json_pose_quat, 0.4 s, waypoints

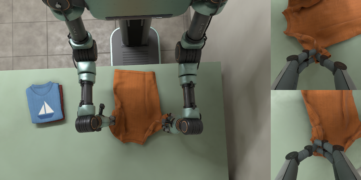R 502 -160 102, 0 30 -95, 18 94 30, 0, tips 0 -4 142, 12 4 144, -12 7 145. L 534 130 102, 0 -31 -95, -94 32 -10, 0, tips 0 7 144, 12 -7 146, -12 -8 146. Base. Camera 427 -31 1215, -6 1 -100, 5 100 1
{"right": {"position": [0.502, -0.160, 0.102], "rotation": [0.016, -0.088, -0.984, -0.153], "gripper": 0.000, "thumb": [0.000, -0.004, 0.142], "index": [0.012, 0.004, 0.144], "middle": [-0.012, 0.007, 0.145]}, "left": {"position": [0.534, 0.130, 0.102], "rotation": [0.090, 0.568, -0.808, 0.128], "gripper": 0.000, "thumb": [0.000, 0.007, 0.144], "index": [0.012, -0.007, 0.146], "middle": [-0.012, -0.008, 0.146]}, "base": [0.000, 0.000, 0.000]}

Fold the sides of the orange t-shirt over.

{"right": {"position": [0.508, -0.181, 0.098], "rotation": [0.011, -0.047, -0.990, -0.133], "thumb": [0.000, 0.012, 0.133], "index": [0.012, -0.009, 0.137], "middle": [-0.012, -0.009, 0.138]}, "left": {"position": [0.544, 0.138, 0.097], "rotation": [0.090, 0.632, -0.761, 0.113], "thumb": [0.000, -0.001, 0.140], "index": [0.012, -0.001, 0.143], "middle": [-0.012, -0.001, 0.143]}}
